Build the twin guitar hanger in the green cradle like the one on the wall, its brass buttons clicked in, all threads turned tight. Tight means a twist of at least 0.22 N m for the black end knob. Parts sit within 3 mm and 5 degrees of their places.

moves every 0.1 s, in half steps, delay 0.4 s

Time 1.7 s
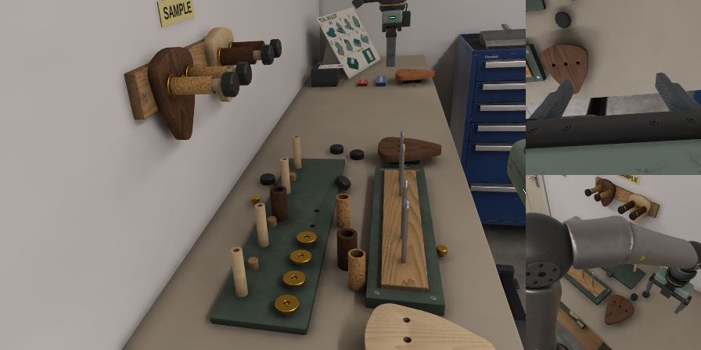C525 R578565549500600500525500597110e641478492

hold
B500503500
B500512500
B500524500
B500535500
B500545500
B500553499
B500559499
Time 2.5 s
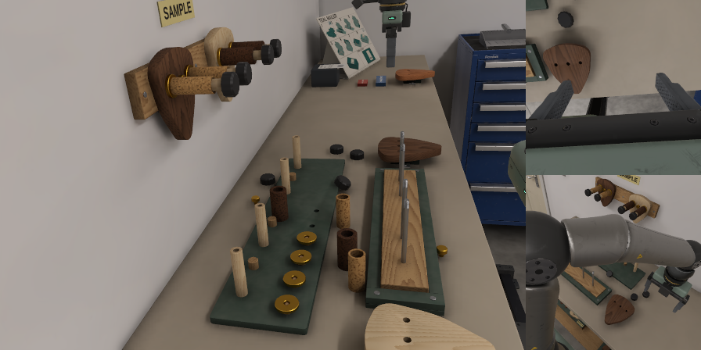C525 R576565545500600500525500597110e640478487

B500562500
B500564500
B500562500
B500559499
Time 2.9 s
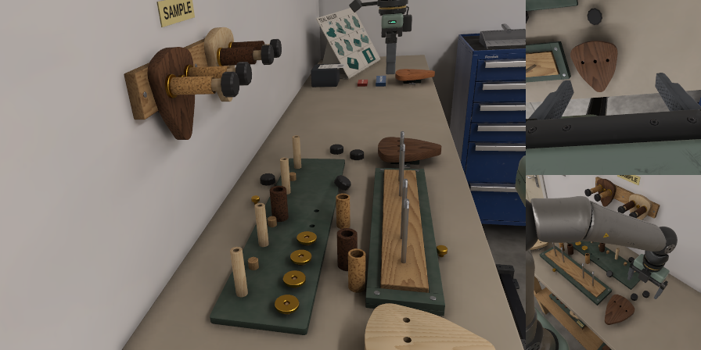C525 R571565523500600500525500597110e634478465

B500554499
B499547500
B499538500
B501527500
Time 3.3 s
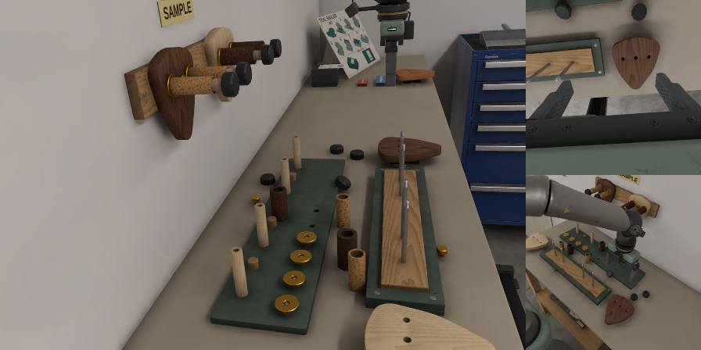C525 R564565496500600500525500597110e627478438

B501516500
hold
hold
hold
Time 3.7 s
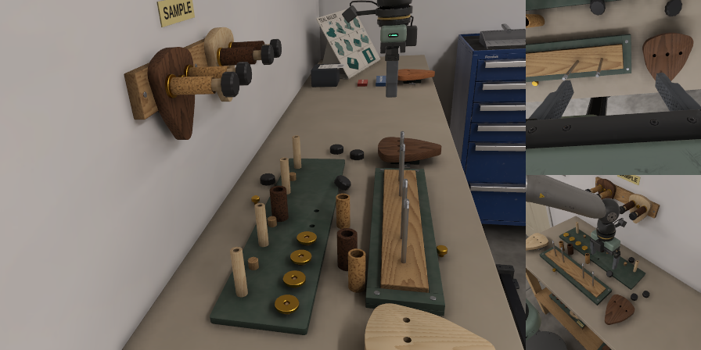C525 R559565479500600500526500597110e623478421

hold
hold
hold
R498506476
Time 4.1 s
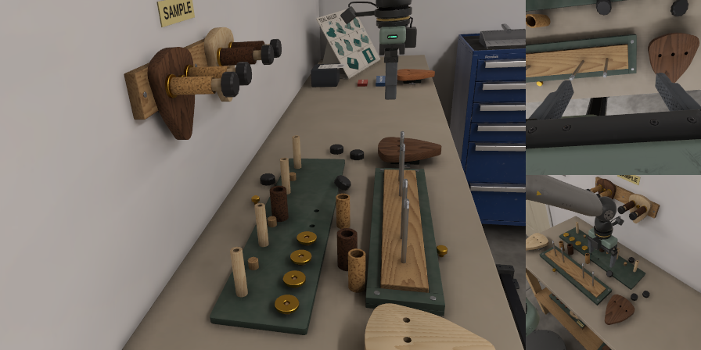C525 R559565478500600500526500597110e623478420

R497514446
R497522418
R495526402500500498500
R495528394
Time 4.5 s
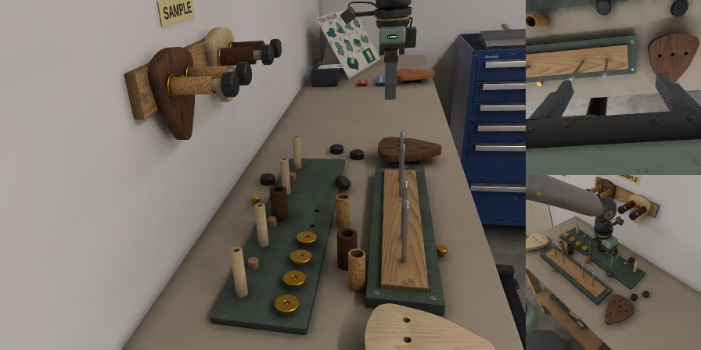C525 R559565477500600500526500597110e623478420

R495528394498498498500
R495528394
R493530394
R493530394
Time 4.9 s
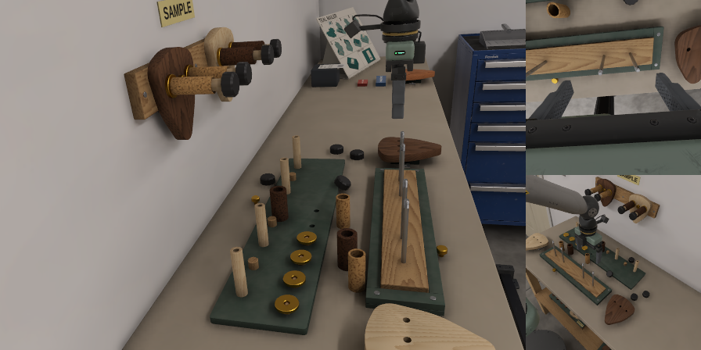C525 R558571455501600500526499597110e630476415

R491528394
R491530394
R491532394498500498500
R487532396
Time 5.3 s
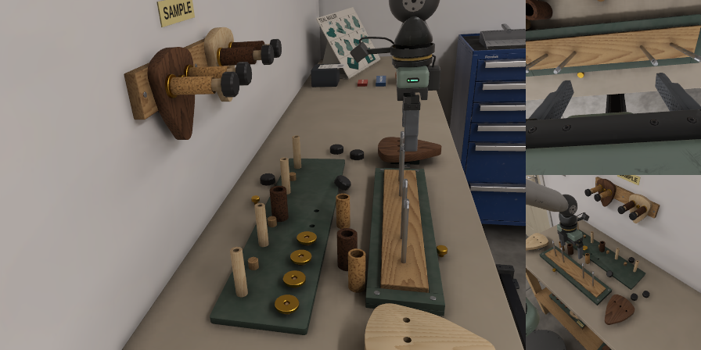C525 R557577432501600500525500597110e633476412

R485530396500500500500
R485532396
R485534396
R483534398498500502500
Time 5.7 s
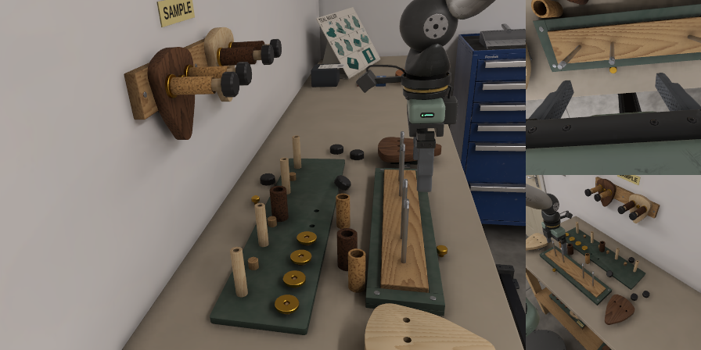C525 R555584408502600500525500597110e629476410

R481534398
R481534398
R481536398500500502500
R481534402
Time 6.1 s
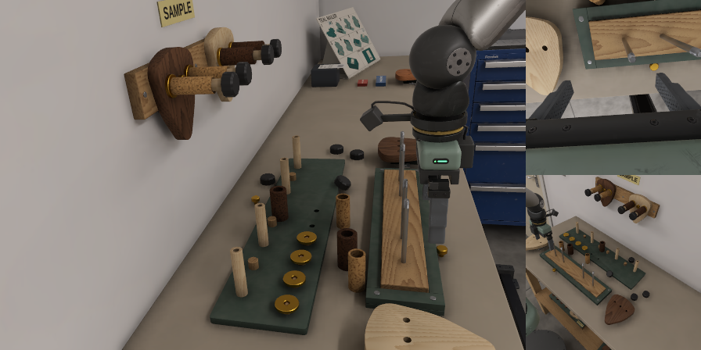C525 R552592385502600500525500597110e620478405

R481532410
R485528432
R491520456500500502500
R496508480
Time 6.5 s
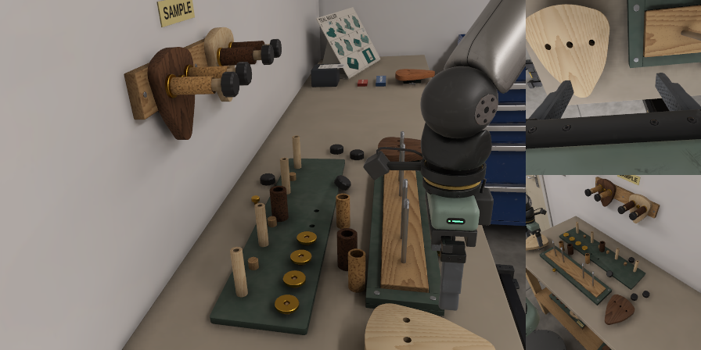C525 R548599362501600500525500597110e608483396

hold
hold
R500500500
R500504500
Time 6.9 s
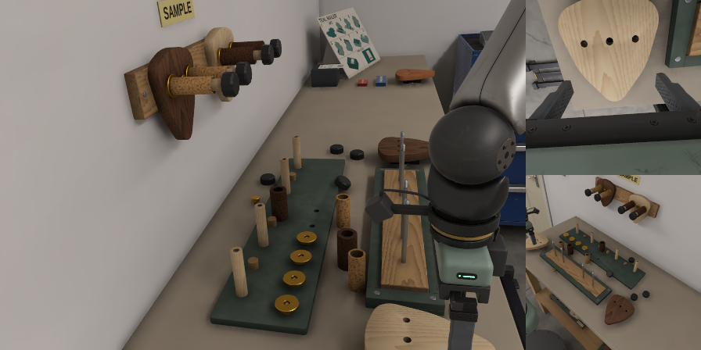C525 R546604351500600501525499597110e602486390

R500520502
R498538504
R496546504
R492544504
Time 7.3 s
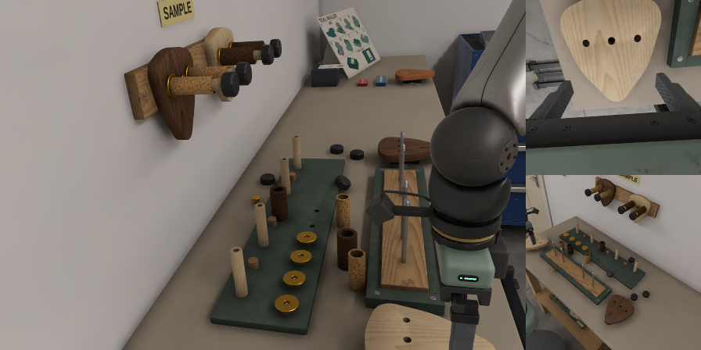C525 R546604351500600500525500597110e602486390

R490532504
R488520504
hold
R498502500
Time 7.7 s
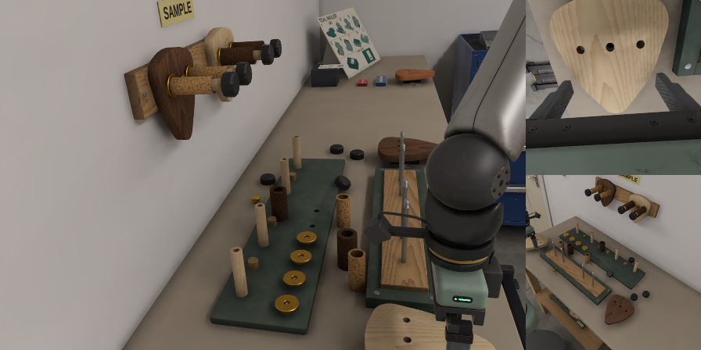C525 R545613352500600500525500597110e597490388

R500500500500500500460
R500500500500500500460
R500500500500500500460
R500500500500500500490
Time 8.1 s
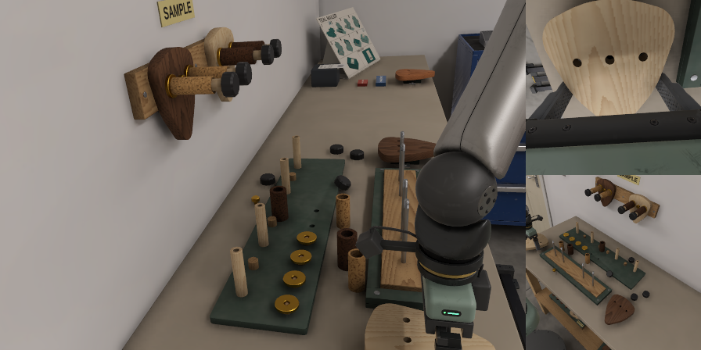C525 R543616353500600500525500597110e594491387

R500500500500500500490
R500500500500500500490
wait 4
R500494500
R502484504
R508464518506498504500
R513444536514494506500
R521426552520494508500
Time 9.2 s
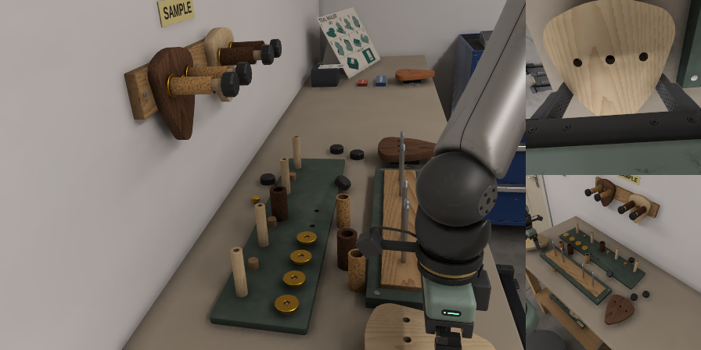C525 R543616353500600500525500597108e595491387

R525418566522494508500
R527420574520494508500
R527428578516496508500
R527436584512496504500
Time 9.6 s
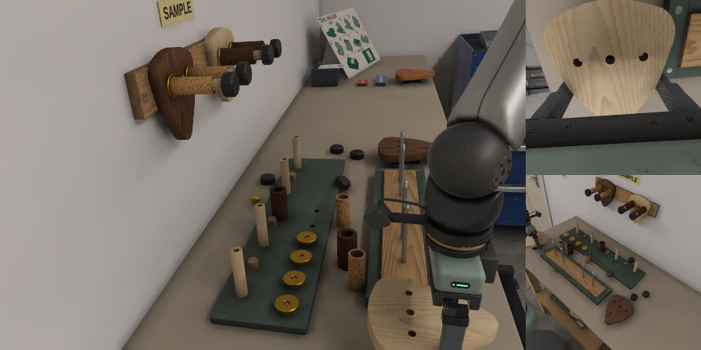C525 R546604360496600509522492597108e605485391

R527446592506498502500
R525462596498500502500
R527472600494502500500
R525482602490502496500
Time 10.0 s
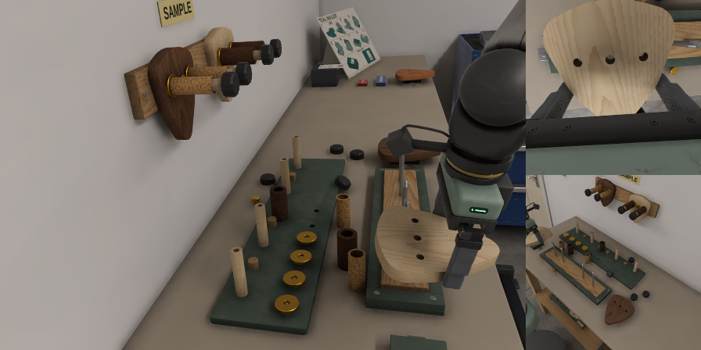C525 R552588378490597520519482596108e622478400

R523490602486502496500
R521496600486504496500
R523498600486504494500
R521500598486504492500
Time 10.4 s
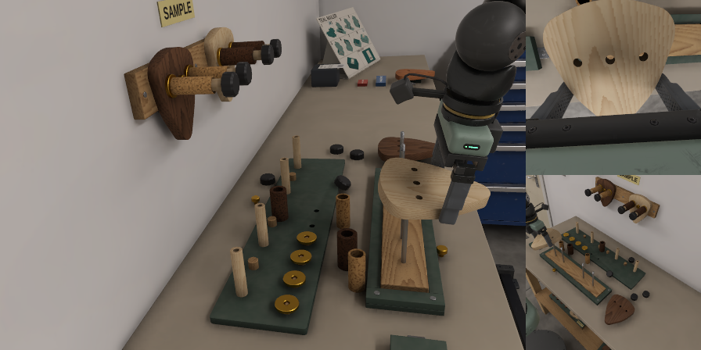C525 R557582397490598517520485597108e634476408

R519502592488506492500
R515504570492506492500
R509504544496504494500
R504500522
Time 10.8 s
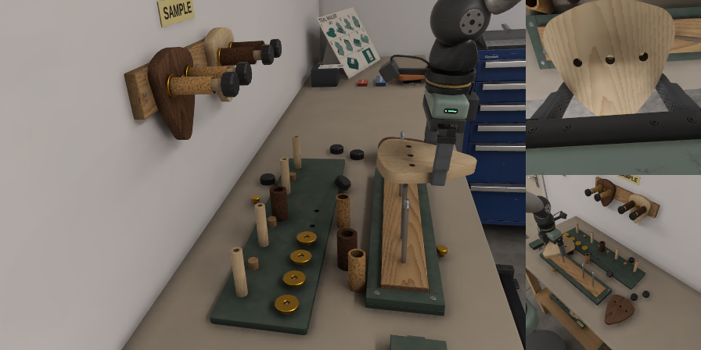C525 R562581422495600504522497597108e642476413

hold
hold
R500500498
R502500502
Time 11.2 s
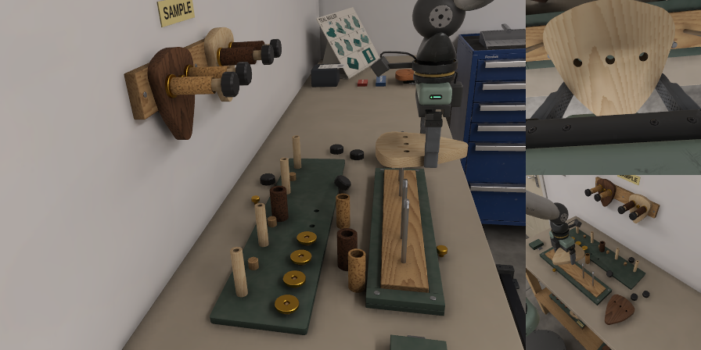C525 R564582433500600500525500597108e639476414

R508500524
R511498550
R517498570
R521500582
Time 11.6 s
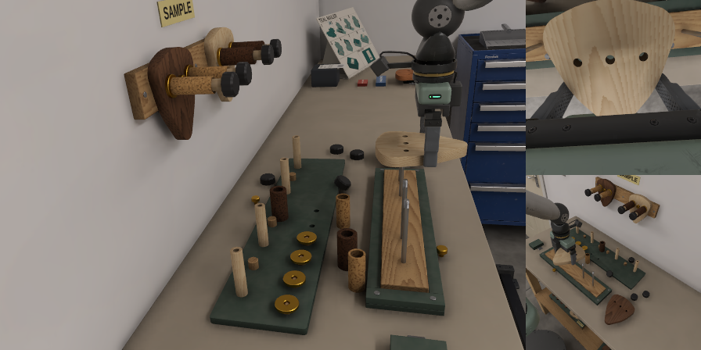C525 R564582433500600500525500597108e639476414

R521500584
R519500576
R513508552
R508516528
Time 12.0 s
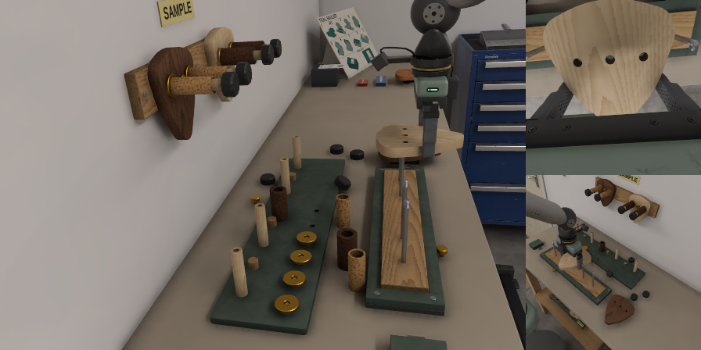C525 R568582448500600500525500597108e638476415

R504516512
R500510502
R500506498
R500506498
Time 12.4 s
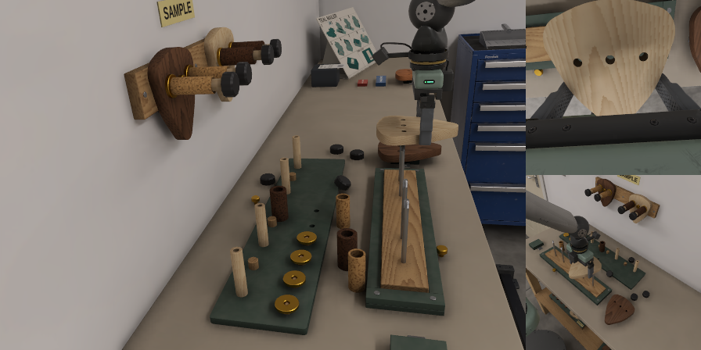C525 R571584460500600500525500597108e633476416

hold
hold
hold
R500518500
